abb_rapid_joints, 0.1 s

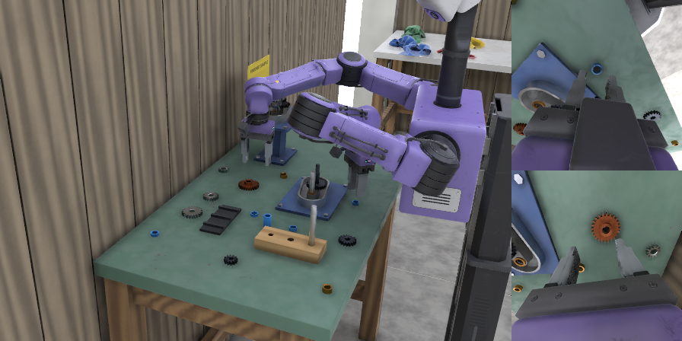R joints 104 18 74 74 76 100 -68, 569 -60 92, 0 0 -100, 100 1 0, 61. L joints 111 9 76 124 -54 -84 -10, 260 -46 51, 0 0 -100, -59 81 0, 35. Torso joints 715. Base. Camera 96 1508 807, 26 -87 -42, -95 -30 2
T_ROB_R: MoveAbsJ [104.5,17.9,74.0,74.0,75.6,100.2,-68.3], vmax, fine, tool0;
T_ROB_R: g_MoveTo 60.7;
T_ROB_L: MoveAbsJ [110.6,8.7,76.3,123.7,-53.7,-83.7,-9.5], vmax, fine, tool0;
T_ROB_L: g_MoveTo 35.2;
Set_torso [714.5];
Set_base [0.0,0.0,0.0];

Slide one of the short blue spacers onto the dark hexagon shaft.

T_ROB_L: MoveAbsJ [110.3,8.2,76.1,123.7,-54.5,-83.2,-9.1], vmax, fine, tool0;
